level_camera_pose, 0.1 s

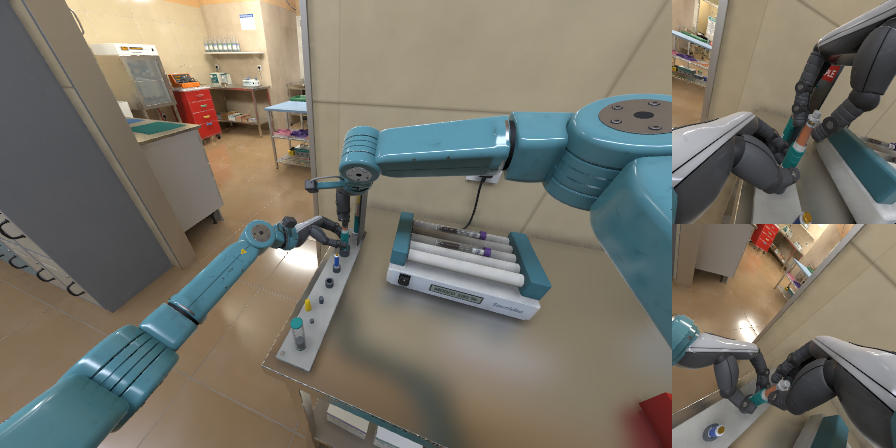R 21 321 457, 0 100 0, -5 0 100, 12, tips 15 32 125, 24 57 126, 7 60 125. L 20 391 457, 90 43 -13, -14 0 -99, 15, tips 15 -31 124, 21 -60 126, 4 -61 125. Base. Head -10 36. Camera 449, 0 59 80, 100 0 0
R505580364500600500495500600012t500500500i500500500m500500500 L505598364590543487486500401015t500500500i500500500m500500500 B500500500 E500500

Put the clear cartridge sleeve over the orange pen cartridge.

R505580364500600500451500587018t500496499i500506500m500505500 L505598364590543487486500401000t501488496i500509497m500505498
